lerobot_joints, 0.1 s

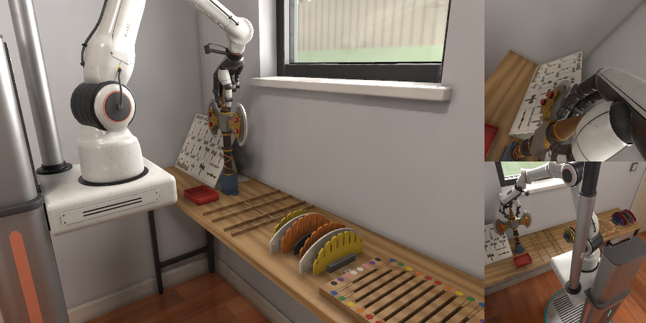R joints -18 18 98 25 60 -100, 578 299 375, 1 -1 -100, 20 98 0, 43, tips 21 34 177, 34 98 178, 9 99 178, -14 57 94, -30 55 85. Torso joints 585. Base. Camera -131 -900 555, 52 80 -29, 83 -55 -4
{"j1.pos": -18.0, "j2.pos": 17.9, "j3.pos": 97.7, "j4.pos": 25.1, "j5.pos": 60.2, "j6.pos": -99.6, "grip.pos": 32, "thumb_x.pos": 21.0, "thumb_y.pos": 34.2, "thumb_z.pos": 176.6, "index_x.pos": 33.9, "index_y.pos": 98.5, "index_z.pos": 177.8, "middle_x.pos": 8.9, "middle_y.pos": 98.8, "middle_z.pos": 178.3, "ring_x.pos": -13.8, "ring_y.pos": 57.1, "ring_z.pos": 93.7, "little_x.pos": -29.9, "little_y.pos": 55.2, "little_z.pos": 84.6, "t1.pos": 584.5, "forward.pos": 0.0, "left.pos": 0.0, "turn_left.pos": 0.0}

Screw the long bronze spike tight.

{"j1.pos": -17.0, "j2.pos": 26.3, "j3.pos": 85.8, "j4.pos": 16.7, "j5.pos": 80.8, "j6.pos": -121.9, "grip.pos": 31, "thumb_x.pos": 21.2, "thumb_y.pos": 33.7, "thumb_z.pos": 176.6, "index_x.pos": 33.7, "index_y.pos": 97.8, "index_z.pos": 177.8, "middle_x.pos": 8.9, "middle_y.pos": 98.0, "middle_z.pos": 178.2, "ring_x.pos": -13.9, "ring_y.pos": 57.7, "ring_z.pos": 92.9, "little_x.pos": -29.7, "little_y.pos": 55.2, "little_z.pos": 84.2, "t1.pos": 584.5, "forward.pos": 0.0, "left.pos": 0.1, "turn_left.pos": 0.0}
